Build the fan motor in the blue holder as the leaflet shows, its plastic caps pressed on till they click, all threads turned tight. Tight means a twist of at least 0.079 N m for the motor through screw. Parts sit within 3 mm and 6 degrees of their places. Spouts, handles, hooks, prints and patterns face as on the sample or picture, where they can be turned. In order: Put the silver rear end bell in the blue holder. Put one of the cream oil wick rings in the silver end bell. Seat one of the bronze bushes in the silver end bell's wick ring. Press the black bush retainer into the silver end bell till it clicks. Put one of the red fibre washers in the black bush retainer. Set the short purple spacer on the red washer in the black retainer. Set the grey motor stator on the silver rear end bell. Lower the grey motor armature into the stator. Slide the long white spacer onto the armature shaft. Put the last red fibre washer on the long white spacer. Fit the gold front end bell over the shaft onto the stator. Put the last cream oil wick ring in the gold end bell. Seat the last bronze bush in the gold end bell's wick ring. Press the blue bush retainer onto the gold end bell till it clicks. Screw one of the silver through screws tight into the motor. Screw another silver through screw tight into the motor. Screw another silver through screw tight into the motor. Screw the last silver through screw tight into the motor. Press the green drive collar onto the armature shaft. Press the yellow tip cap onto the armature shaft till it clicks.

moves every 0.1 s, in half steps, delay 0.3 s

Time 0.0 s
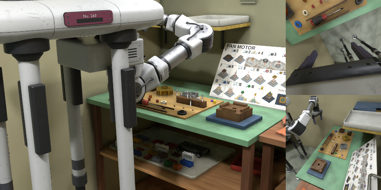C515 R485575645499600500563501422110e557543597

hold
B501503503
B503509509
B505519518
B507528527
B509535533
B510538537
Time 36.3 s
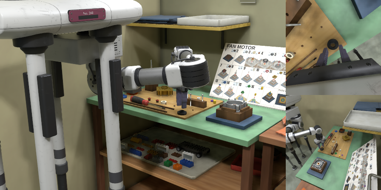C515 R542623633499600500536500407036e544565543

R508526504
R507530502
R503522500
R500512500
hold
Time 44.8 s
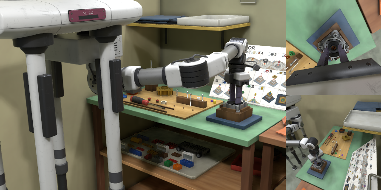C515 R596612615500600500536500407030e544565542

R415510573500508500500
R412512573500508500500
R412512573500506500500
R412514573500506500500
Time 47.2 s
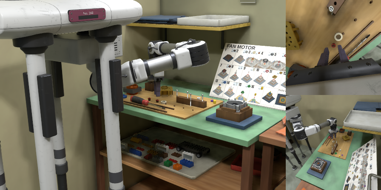C515 R517623680500600500517500401030e553558597

R502530499
R502534499
R500524500
R500514500
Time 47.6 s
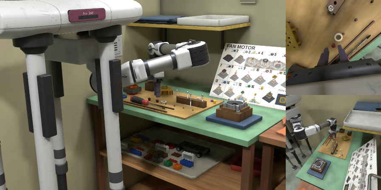C515 R517625680500600500517500401030e553559597

hold
R500500500
R500498500500502500493
hold
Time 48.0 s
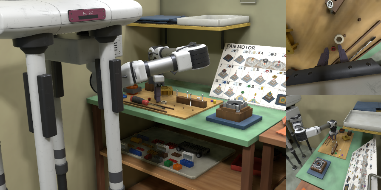C515 R517629680500600500517500401030e554562597

R500500500
hold
hold
R500500500500498500493
hold
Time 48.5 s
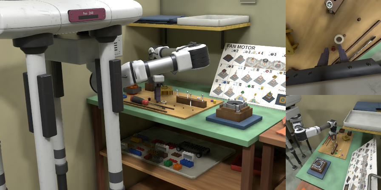C515 R517629680500600500516500401030e554561597

R500500500500500500494
hold
R500500500500500500494
R500498500500500500504
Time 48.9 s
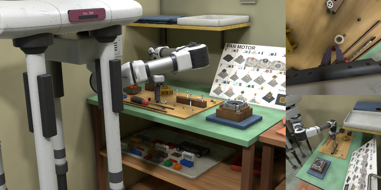C515 R517629680500600500517500401016e554561597

R503482498
R508466491
R530456474500498500500
R553456454498496501500
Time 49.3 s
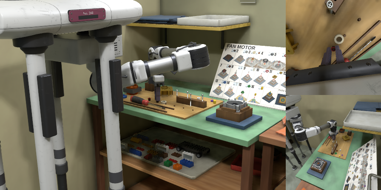C515 R517628680500600500516500401015e553561597

R574456438498494501500
R583458431500494500500
R588460427500492500500
R588464424500492500500
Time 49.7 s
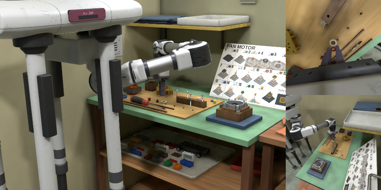C515 R525620674500600500518500402015e553558590

R588472424499492498500
R590480423499494498500
R593486424498494501500
R594490422498494501500
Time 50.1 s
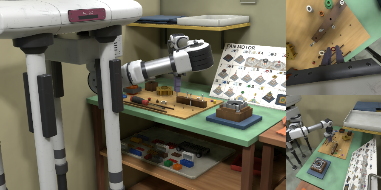C515 R544612657500600501524501403015e551557567

R594492422500492500500
R591492422499492498500
R591492422500494500500
R593494424500494500500
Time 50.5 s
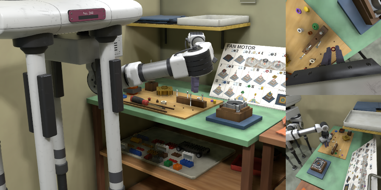C515 R563610642499600500528500404015e548559553

R591494425500494500500
R585496430499492498500
R575498437499494498500
R562502450499496498500
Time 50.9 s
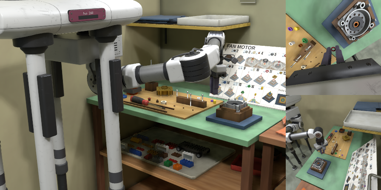C515 R579608629499600500532501405015e545561546

R545510463500498500500
R527518476
R514514489
R505506496
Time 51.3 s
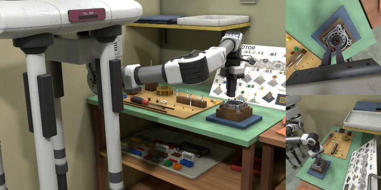C515 R594608617499600500536500407015e544562543

hold
R498500501
hold
hold
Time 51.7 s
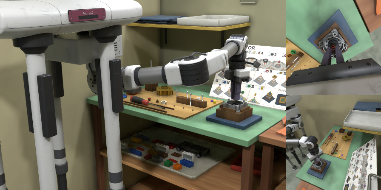C515 R596610615499600500536500407015e543564542

hold
R500504500
R500508500
R501512502
R501510502
R500510500
R500510500
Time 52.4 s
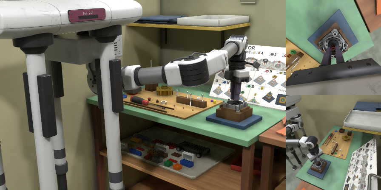C515 R596611615499600500536500407015e543564542

R500510500
R500508500
R500508500
R500508500
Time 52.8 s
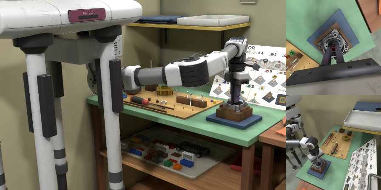C515 R596613615499600500536500407015e544565542

R500506500
R500500500
hold
hold
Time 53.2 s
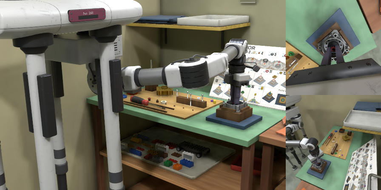C515 R596615615500600500536500407015e544566542

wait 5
R502502499
hold
hold
R500502500
hold
hold
